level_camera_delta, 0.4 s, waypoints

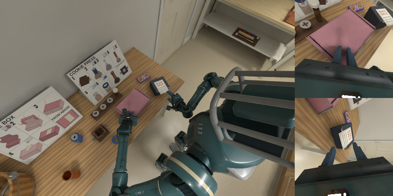R 194 880 464, -38 50 78, -22 -86 46, 54. L -72 909 340, 8 67 74, 100 -1 -10, 16. Base. Camera 1002, 4 89 45, 100 -5 0

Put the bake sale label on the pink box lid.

R499500500500500500500 L487463510502502499500 B500500500
